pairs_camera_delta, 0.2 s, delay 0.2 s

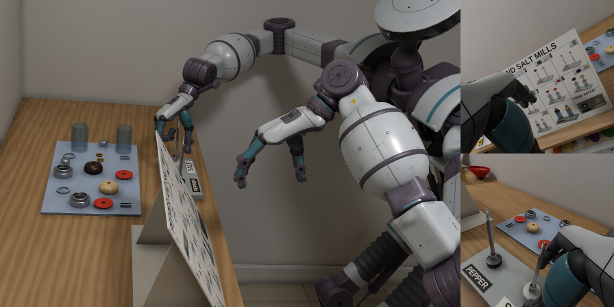R -166 -13 1740, 7 99 11, -86 11 -51, 41, tips 21 16 154, 21 100 155, 8 55 92. L 89 49 1263, -13 90 42, 94 -2 33, 119, tips 22 14 152, 30 -130 154, 6 -130 154. Base. Camera 809, 13 -90 -42

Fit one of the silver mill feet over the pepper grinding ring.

R: position x=+12 y=-86 z=-41 rotation rx=+0.1 ry=+0.0 rz=+0.0 grip=+1 thumb thumb_x=+0 thumb_y=+0 thumb_z=+0 index index_x=+0 index_y=+0 index_z=+0 middle middle_x=+0 middle_y=+0 middle_z=+0 | L: position x=+1 y=+0 z=+0 | base forward=+0 left=+0 turn_left=+0.0
